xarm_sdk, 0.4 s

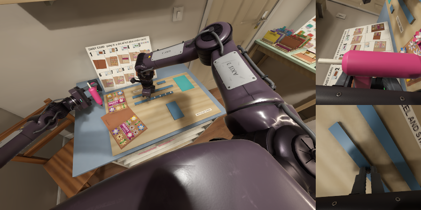R 564 -145 30, 0 0 -100, 87 -50 0, 9. L 659 136 143, 51 -85 -11, -21 0 -98, 48. Base. Head -23 55. Camera 124 -27 598, 53 -22 -82, -38 -92 0
right.set_servo_cartesian([564.5, -144.6, 29.7, 179.8, 0.1, 60.0])
right.set_gripper_position(67)
left.set_servo_cartesian([658.8, 135.9, 143.4, -96.3, -10.3, -148.1])
left.set_gripper_position(368)
base.move(0.0, 0.0, 0.0)
head.move(-22.6, 55.0)

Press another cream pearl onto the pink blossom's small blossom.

right.set_servo_cartesian([564.0, -145.4, 37.7, 179.8, 0.0, 59.9])
right.set_gripper_position(47)
left.set_servo_cartesian([659.0, 136.2, 144.1, -96.3, -10.2, -148.1])
left.set_gripper_position(363)
base.move(0.0, -0.1, 0.0)
